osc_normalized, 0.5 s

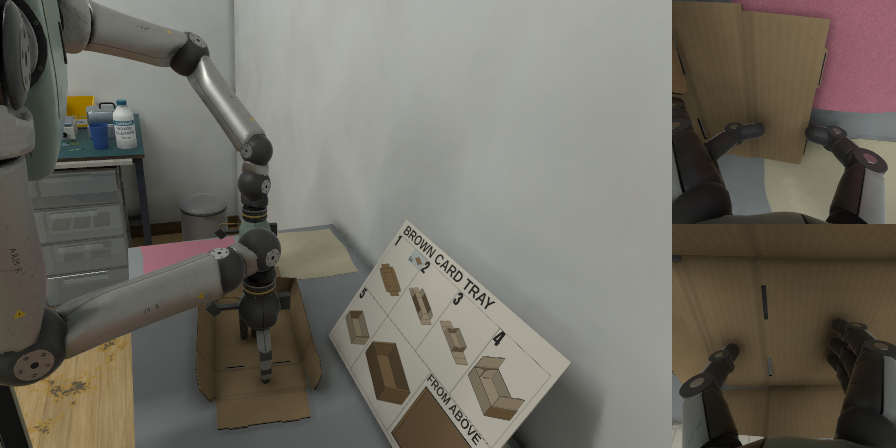R 398 -105 19, 1 1 -100, 11 99 1, 105, tips 0 -63 145, 23 60 147, 0 60 147, -23 60 147. L 468 182 12, -1 -10 -99, 20 97 -10, 42, tips 0 32 130, 23 -103 129, 0 -28 130, -23 -102 129. Base. Camera 202 -793 670, 39 80 -45, 91 -41 8

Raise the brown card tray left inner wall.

[0.000, 0.000, 0.000, 0.000, 0.000, 0.000, -0.43, 0.000, 0.000, 0.000, 0.000, 0.000, 0.000, 0.000, 0.000, 0.000, 0.000, 0.000, 0.000, -0.007, -0.014, 0.008, 0.000, 0.000, 0.000, 0.58, 0.000, -0.013, -0.006, 0.000, 0.000, 0.000, 0.000, 0.000, 0.000, 0.000, 0.000, 0.000, 0.000, 0.000, 0.000]
